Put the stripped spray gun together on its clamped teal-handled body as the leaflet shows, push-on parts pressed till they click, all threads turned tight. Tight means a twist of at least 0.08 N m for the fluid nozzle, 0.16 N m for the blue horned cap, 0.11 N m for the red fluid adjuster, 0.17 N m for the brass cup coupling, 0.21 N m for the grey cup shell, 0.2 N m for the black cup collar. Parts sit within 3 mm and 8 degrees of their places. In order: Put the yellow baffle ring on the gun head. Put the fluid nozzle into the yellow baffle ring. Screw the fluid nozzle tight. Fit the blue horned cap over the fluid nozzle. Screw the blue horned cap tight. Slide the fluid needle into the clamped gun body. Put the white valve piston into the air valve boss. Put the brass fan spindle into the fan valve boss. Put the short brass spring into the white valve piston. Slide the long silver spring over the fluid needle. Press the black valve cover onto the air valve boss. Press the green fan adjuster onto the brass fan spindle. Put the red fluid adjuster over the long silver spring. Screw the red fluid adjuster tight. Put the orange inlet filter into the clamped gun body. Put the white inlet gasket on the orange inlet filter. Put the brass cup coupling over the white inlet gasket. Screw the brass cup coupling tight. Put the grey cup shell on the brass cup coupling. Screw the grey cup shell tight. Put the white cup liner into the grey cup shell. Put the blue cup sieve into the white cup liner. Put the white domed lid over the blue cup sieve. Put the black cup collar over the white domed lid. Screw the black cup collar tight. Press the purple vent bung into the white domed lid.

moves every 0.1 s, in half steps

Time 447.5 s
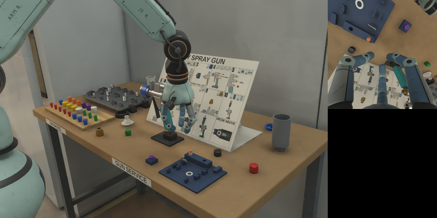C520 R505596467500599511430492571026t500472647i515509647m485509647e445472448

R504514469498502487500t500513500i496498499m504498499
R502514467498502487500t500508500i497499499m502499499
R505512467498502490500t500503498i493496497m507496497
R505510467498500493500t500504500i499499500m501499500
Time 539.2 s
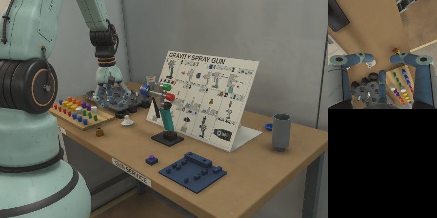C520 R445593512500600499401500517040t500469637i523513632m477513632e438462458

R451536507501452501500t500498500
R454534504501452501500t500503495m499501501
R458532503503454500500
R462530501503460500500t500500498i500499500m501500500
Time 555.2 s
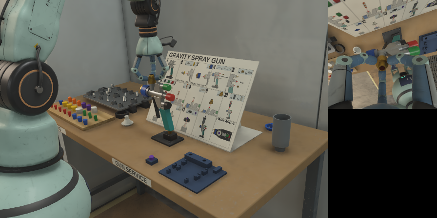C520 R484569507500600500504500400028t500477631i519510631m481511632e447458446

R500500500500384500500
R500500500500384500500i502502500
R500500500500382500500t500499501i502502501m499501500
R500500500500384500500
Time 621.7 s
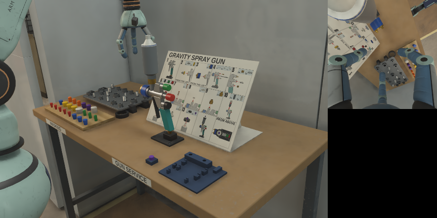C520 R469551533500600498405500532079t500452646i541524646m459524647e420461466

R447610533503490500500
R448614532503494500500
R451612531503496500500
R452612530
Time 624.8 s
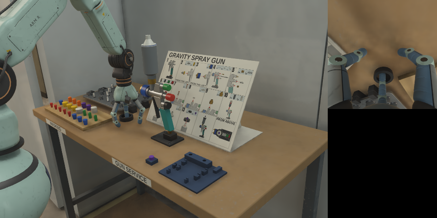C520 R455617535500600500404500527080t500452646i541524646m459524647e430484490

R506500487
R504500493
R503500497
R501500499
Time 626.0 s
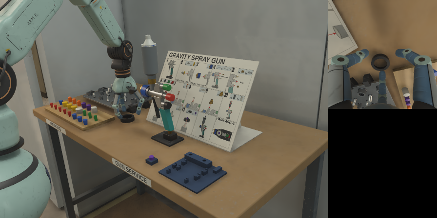C520 R454608541500600500400500499067t500458646i536521646m464521647e427481489

R489482546500442500500t500500501i500501500m500501500
R489488533500456500500t500497500m497502500
R494498519500474500500i506503501
R496508507
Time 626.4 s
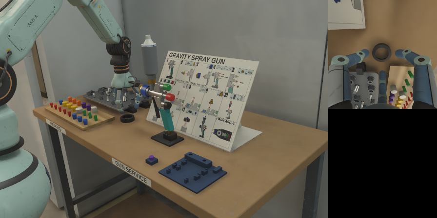C520 R452607547500600499404500471069t500457646i536521646m464521646e425483491

R499510501
R500506500
hold
hold
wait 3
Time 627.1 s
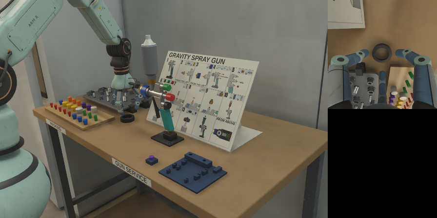C520 R452608547500600500404500472069t500457646i537521646m464521646e425484492

R500522500
R500542500
R501544501
R500534500t500505500i496498500m504497500
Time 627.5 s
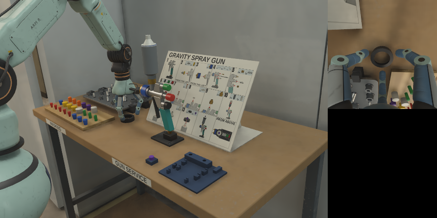C520 R452615547500600499404500472069t500457646i537521646m464521646e427488495

R500520500t500510500
Rt500506500i496497500
Rt500504500i496497500m504498500
Rt500503500i496497500m504498500
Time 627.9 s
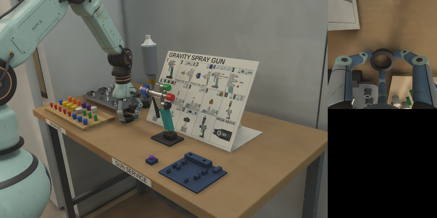C520 R452617547500600500404500472058t500464646i533519647m467519646e427489495

Ri496498500m504498500
Rt500504499i494497499m505497499
Rt500509497i488493496m512493496
R500496500t500513496i483491494m517490494
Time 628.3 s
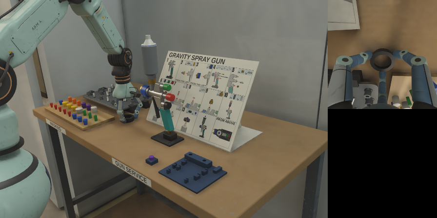C520 R452617547500600500404500472054t500466646i531517647m469518646e427489495

R501482499i484491494
R501464499
R505434494
R509408490
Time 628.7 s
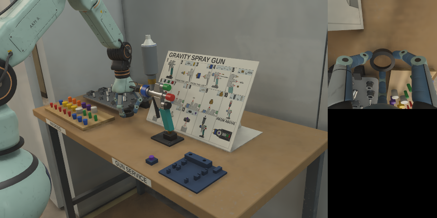C520 R452609547500600500404500472053t500466646i530517646m469518646e426484492

R515392484500498500500
R521390479
R525388474
R527388473
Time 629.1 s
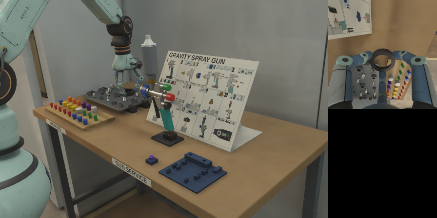C520 R457585542500600500404501471053t500466646i530517646m469518646e422471480

R528390471500498500500
R529390470500496500500
R531392468499496501500
R535392467499496501500
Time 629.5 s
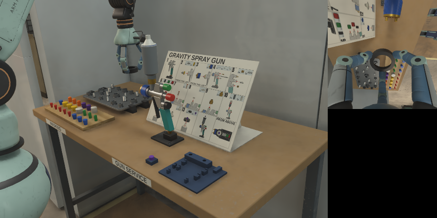C520 R463561536500600501405501469053t500466646i530517646m469518646e419462469

R535390464499496501500
R534392461499496501500
R537398458499496499500
R540400452499494499500
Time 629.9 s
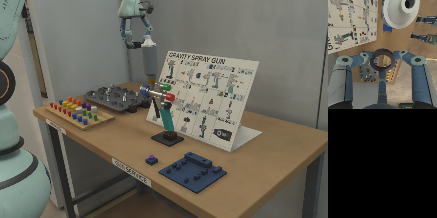C520 R471537527500600501406501466053t500466646i530517646m469518646e417457460

R542410444499492501500
R545424433499492501500
R542452431500492500500
R536480435499492499500
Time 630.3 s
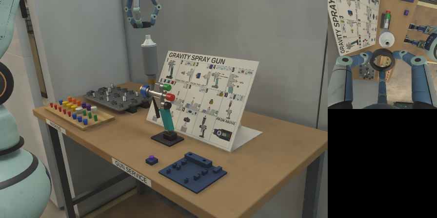C520 R481521513500600501408500460053t500466646i530517646m469518646e417455454

R524504457
R512518481
R504520496
R500516500
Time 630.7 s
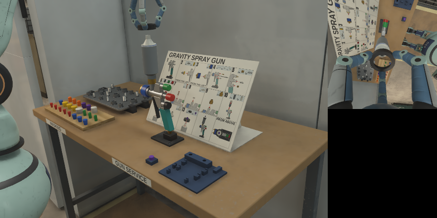C520 R484523507500600500409500459053t500466646i530517646m469518646e417455452

R499510499
R500506500
hold
Ri486491495m515490494
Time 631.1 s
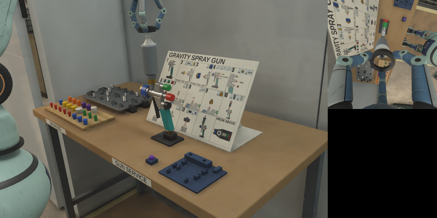C520 R484524507500600500409500459053t500466646i530517646m469518646e417455452

hold
hold
hold
R500512500501500499500
R500526500
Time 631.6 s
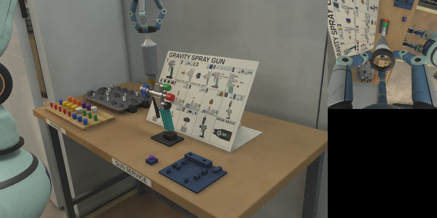C520 R484525508501600500409501459053t500466646i530517646m470517646e417455452

R501534499501500499500
R503534500
R500532500
R500530500
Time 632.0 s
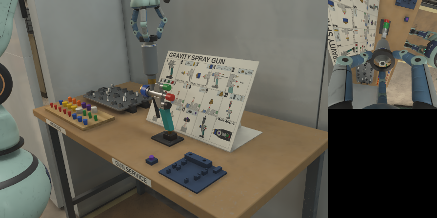C520 R484533507501600501409502459053t500466646i530517646m470517646e417455453

R500526500
R500518500
R500510500
hold
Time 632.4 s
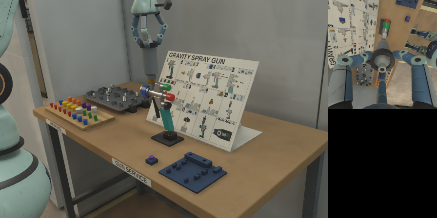C520 R484537507501600501409502459053t500466646i530517646m470517646e418455453

R500502500
hold
R500502500500508500500
R500502500500546500500
R500502500500586500500
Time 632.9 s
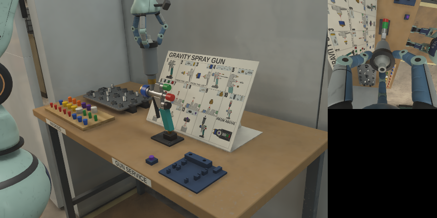C520 R484537507502600501404502472053t500466646i530516646m470517646e418455453

R500502500500606500500t500513496i485493495m514489495
R500502500500612500500
R500502500500612500500
R500502500500612500500
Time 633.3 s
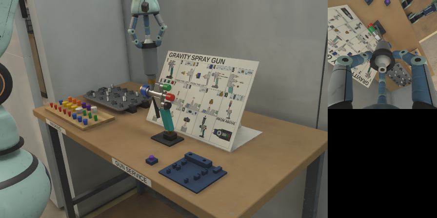C520 R484537507502600500414502551053t500466646i530517646m469517646e418455453

R500502500500610500500
R500502500500610500500
R500502500500610500500
R500502500500610500500
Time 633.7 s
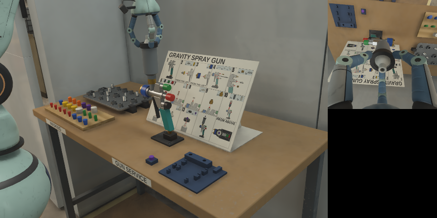C520 R484537507502600498479502598053t500466646i530517646m469517646e418455454

R500502500500610500500
R500502500500610500500
R500502500500610500500
R500502500500608500500
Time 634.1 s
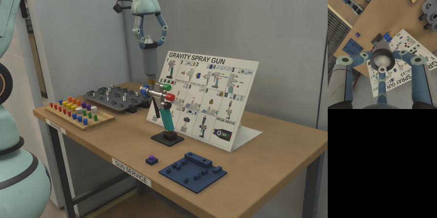C520 R484537507501600498558502581053t500466646i530517646m469517646e419456454

R500502500500610500500
R500502500500610500500
R500502500500610500500
R500502500500610500500
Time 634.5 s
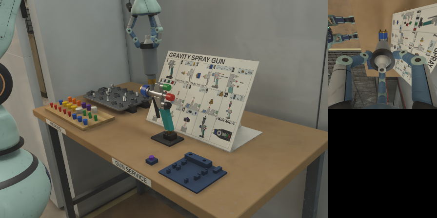C520 R484537508499600498599501512053t500466646i530517646m469517646e419456454

R500502500500610500500
R500502500500608500500
R500502500500610500500
R500502500500612500500
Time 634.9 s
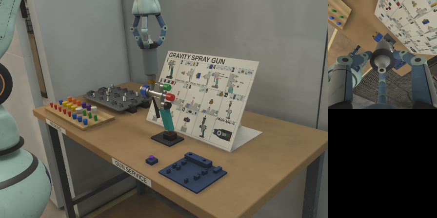C520 R484537508498600500576501435053t500466646i530517646m469517646e419456454

R500502500500610500500
R500502500500610500500
R500502500500610500500
R500502500500608500500t500510497i490494497m511492497
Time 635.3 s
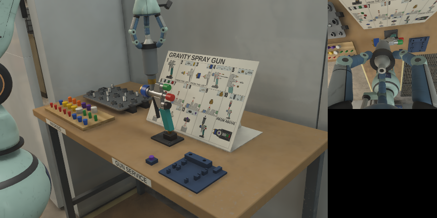C520 R484537508499600501503501400053t500466646i530517646m469517646e419456454

R500502500500608500500t500503499i496498499m504497499
R500502500499596499500t500499500i501501500m499500500
R500502500497518500500t500497500i502502500m497501500
R500500500499434501500t500495500i504503500m496502500
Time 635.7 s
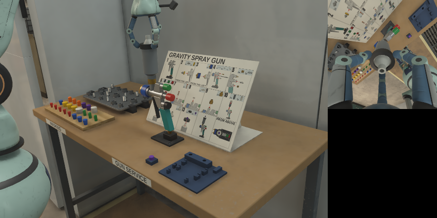C520 R484538507500600501452501412057t500463646i531518646m468518646e419455453

R501498501500398500500t500494500i505503500m495503500
R500496500499390499500m497503500
R497498500499388499500t500498500
R500498500499388499500t500504500i497498500m504498500
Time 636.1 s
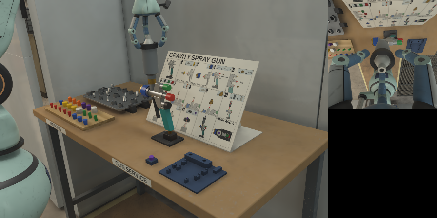C520 R484537508500600500529500404067t500458646i536521646m464521646e419456454

R501498499500388500500i496498501
R500498500500396500500t500504500
R500500500500438500500t500504500i496498500m504498500
R500500500500478500500t500504500i496497500m504498500
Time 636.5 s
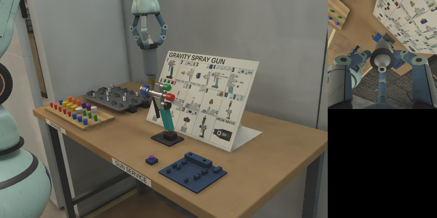C520 R484537507500600499584499445058t500463646i532519647m468518646e419456454

Rt500501500i499499499m501500500
Rt500505499i493496498m507497499
R500500500500508500500t500510497i487492495m513493496
R500500500500544500500t500512497i485491495m515492495
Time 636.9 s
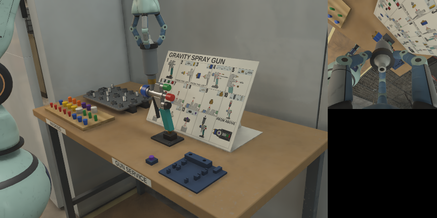C520 R484537507500600499583499445054t500465646i530517646m470518646e419456454

R500500500500582500500t500510497i486492496m513492496
R500500500500600500500i487493496m512492496
R500500500500602500500i486495496m510491496
R500500500500604500500t500509497i485498496m509489496
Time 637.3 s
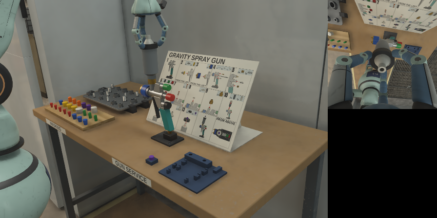C520 R484537507500600499530499405053t500465646i532513646m472521646e419456454

R500500500499606499500t500508498i484500497m507487497
R500500500499606499500i482503496m507486496
R500500500500600500500
R499500499500562500500i484502496m507485496
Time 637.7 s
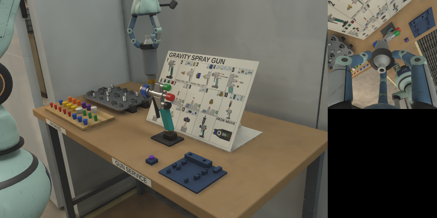C520 R484537507500600499455499411053t500465646i529516646m471520646e419456454

R499500501i487499497
Rm505484496
Rt500510497i490496498
Rt500508498i493497498m506492498
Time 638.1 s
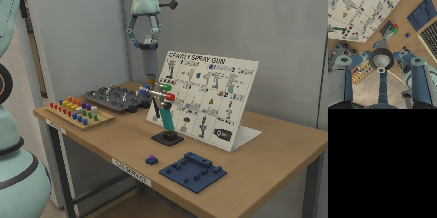C520 R484537507500600499447499415054t500464646i528519646m470518646e419456454

R500500503500504500500t500502499i497499499m503499499
Rt500499500i500500499m501503500
R500500500t500496500i502501500m498503500
R500500500501502499500t500494500i503502500m496503500
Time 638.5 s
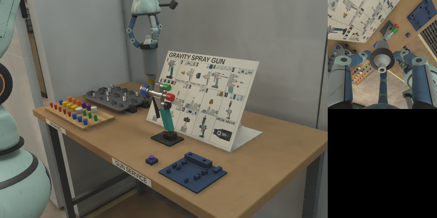C520 R484537507500600499446499416058t500462646i530520646m470521646e419456454

Rt500496500
Rm498502500
R500498500i503501500m498500500
R500486500i503500500m497499500
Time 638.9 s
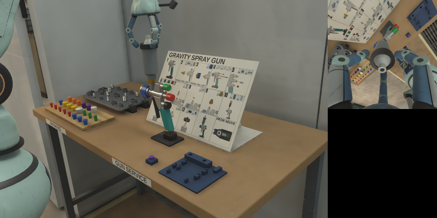C520 R484537508501600500445500417065t500458646i533521646m467523646e418455454

R500472500
R500468500i502500501m498499501
R500470500
R500482500
